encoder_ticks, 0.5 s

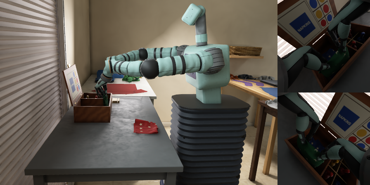R joints 86 47 -77 78 100 -62 63, 615 -98 146, -26 23 -94, 96 19 -21, 0, tips 16 32 106, 16 44 106, 7 43 108. L joints 88 28 -71 66 92 -70 73, 616 -26 145, -25 -23 -94, -96 19 21, 0, tips 13 -30 106, 17 -42 105, 3 -42 106. Torso joints 216. Base. Camera 516 1252 478, -8 -97 -24, -100 8 3
3027,2588,1173,2936,3186,1338,2764,0,16,32,106,16,44,106,7,43,108,3044,2367,1241,2803,3097,1255,2879,0,13,-30,106,17,-42,105,3,-42,106,216,0,0,2048

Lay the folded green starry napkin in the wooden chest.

3016,2533,1190,2824,3169,1370,2683,0,15,60,96,16,29,100,5,32,102,3042,2312,1257,2673,3072,1307,2778,0,15,-55,96,16,-27,99,4,-35,102,216,0,0,2048
